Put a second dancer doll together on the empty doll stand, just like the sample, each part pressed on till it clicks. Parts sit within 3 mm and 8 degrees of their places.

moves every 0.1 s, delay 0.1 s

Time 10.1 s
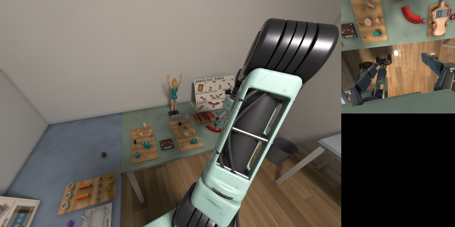C540 R579628376499600500591501541138e545515306

hold
B505499494
B517497479
B531493462
B539491453
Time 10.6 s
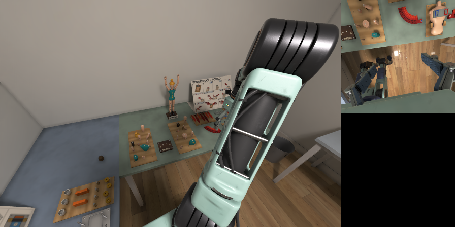C540 R579628376500600500591500541138e545515307

B538491454
B528494465
B512498484
hold
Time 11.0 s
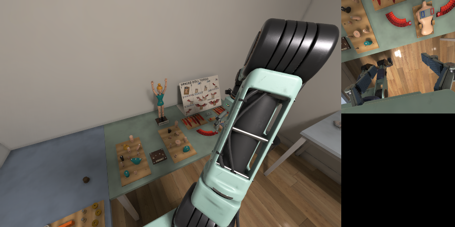C540 R579628376499600499591501541138e545515305

hold
hold
hold
hold
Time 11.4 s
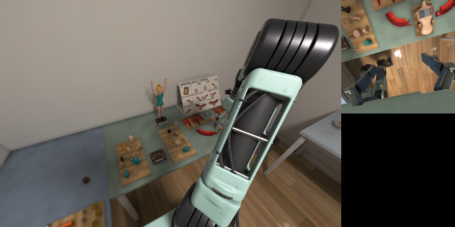C540 R579628376499600500591501541138e545515306

R496503500
R490507501
R481513503
R472519504
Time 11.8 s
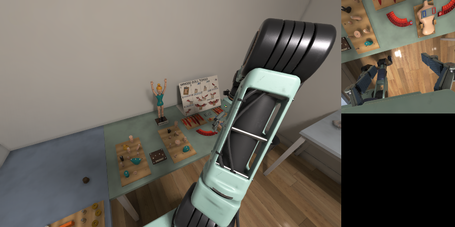C540 R576630376499600500591501541138e545515306

R463526505
R456530506
R454532507
R454532507
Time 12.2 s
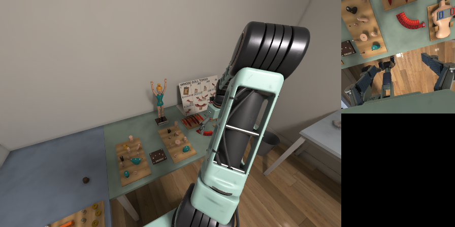C540 R559642379500600499591501541138e541517311

R452533506
R451532506
R453531506
R454532506501499500500
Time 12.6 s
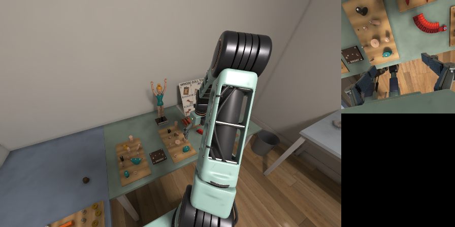C540 R538656381500600499591500541138e535521320

R461527506
R468521504
R478514503
R487509502
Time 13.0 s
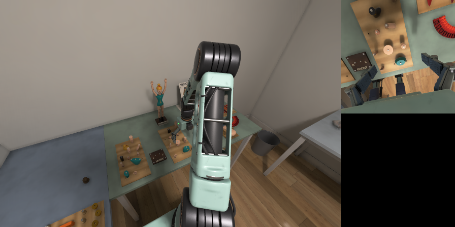C540 R522667383501600500591500541138e527527329

R494504501
hold
hold
hold
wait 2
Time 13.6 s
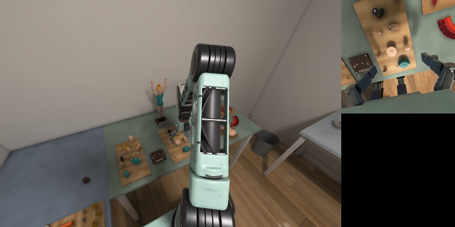C540 R520669384500600500591500541138e525528331

hold
R495500497
R487500494
R475500489
R464499484
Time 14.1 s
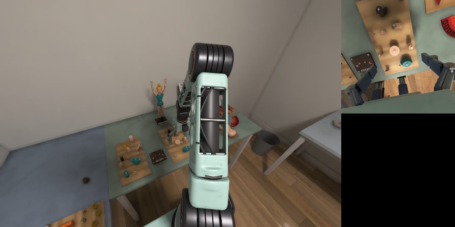C540 R517669382500600500591500541138e523528330

R453499479
R446500476
R443500474499500500500
R442499473
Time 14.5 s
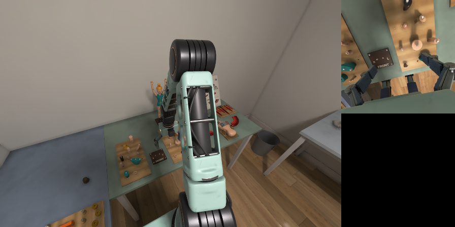C540 R494669372501600500591499541138e512525327

R442499473
R441500473
R443500475499500501500
R445500475
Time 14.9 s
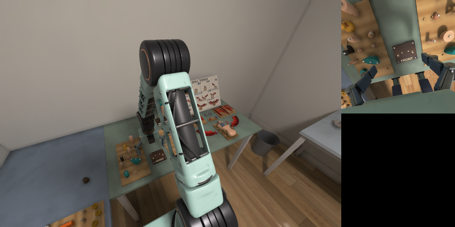C540 R469669361501600499591499541138e496524322

R451500477
R458499480
R472499487
R484500493
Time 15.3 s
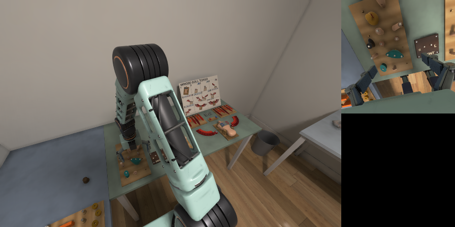C540 R450668352501600499591500541138e484525317

R492500497
hold
hold
hold
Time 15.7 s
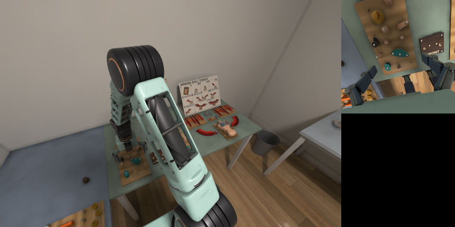C540 R445668350500600499591500541138e482526316

hold
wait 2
R496501501500504500500
R492501503500509500460
R487502505500516499460
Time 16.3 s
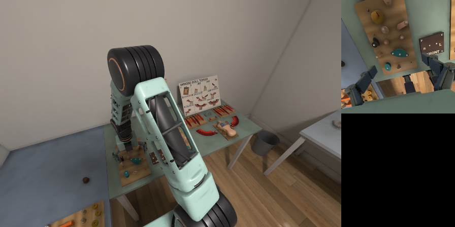C540 R445668350500600499592500539138e482526316

R482502506500524499460
R478503507500532500460
R477503507500536500460
R476503508500538500460
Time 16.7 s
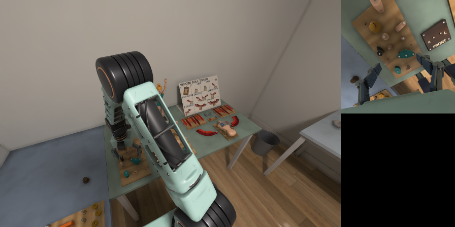C540 R438670353501600498600499505108e475530315

R477503508500537499460
R478502508501534499460
R480502506501528500467
R485502504501519500500
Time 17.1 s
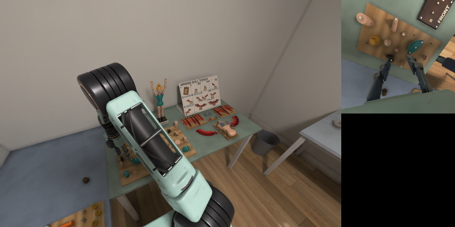C540 R428671357502600498587498451050e465535312

R490501504500511500500
R495501502500505501500
hold
hold
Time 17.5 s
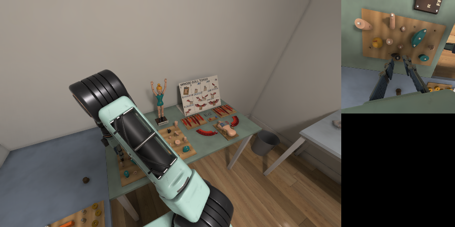C540 R423671358501600498576498435031e462538311

hold
hold
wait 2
R499505500500498500500
R498512501500497500500
